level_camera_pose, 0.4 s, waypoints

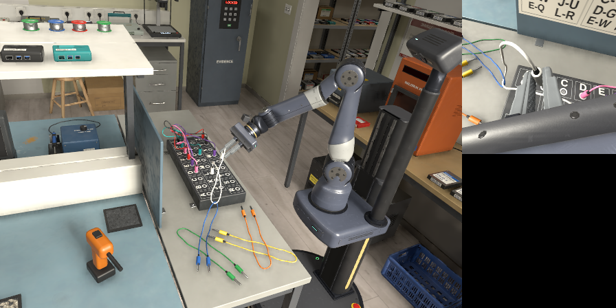R 58 711 1170, -71 57 -42, -67 -34 66, 12. Base. Camera 924, 6 52 85, 99 -12 0
R514678542429557458433466566012 B500500500

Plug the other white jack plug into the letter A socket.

R506698531433553448438498578000
